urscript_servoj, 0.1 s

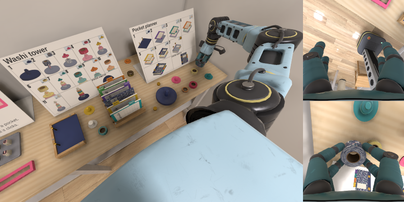R joints 67 87 -83 60 -83 75 52, 355 -678 54, 1 0 -100, -16 99 -1, 33, tips 19 -25 130, 19 25 131, -19 25 130, -19 -25 131. L joints 110 111 -83 130 -79 115 -50, 267 431 249, -1 1 -100, 34 -94 -1, 112, tips 19 66 131, 19 -66 131, -19 -66 131, -19 66 131. Torso joints 673. Base. Head -40 59. Camera 104 -45 557, 40 -33 -86, -64 -77 0
servoj([1.1672, 1.5265, -1.4533, 1.0397, -1.4401, 1.3080, 0.9057]) # right
rq_move(179) # right
set_thumb([0.019, -0.025, 0.130]) # right
set_index([0.019, 0.025, 0.131]) # right
set_middle([-0.019, 0.025, 0.130]) # right
set_ring([-0.019, -0.025, 0.131]) # right
servoj([1.9224, 1.9436, -1.4490, 2.2670, -1.3740, 2.0020, -0.8649]) # left
rq_move(0) # left
set_thumb([0.019, 0.066, 0.131]) # left
set_index([0.019, -0.066, 0.131]) # left
set_middle([-0.019, -0.066, 0.131]) # left
set_ring([-0.019, 0.066, 0.131]) # left
set_torso([0.673])
set_base([0.000, 0.000, 0.0000])
set_head([-0.6985, 1.0244])

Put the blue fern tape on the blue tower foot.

servoj([1.1708, 1.6932, -1.4274, 1.4638, -1.4968, 1.3177, 0.9566]) # right
rq_move(214) # right
set_thumb([0.018, -0.017, 0.128]) # right
set_index([0.019, 0.012, 0.127]) # right
set_middle([-0.019, 0.012, 0.127]) # right
set_ring([-0.019, -0.011, 0.127]) # right
servoj([1.9220, 1.9423, -1.4498, 2.2659, -1.3744, 2.0010, -0.8649]) # left
set_base([0.000, 0.000, -0.0002])
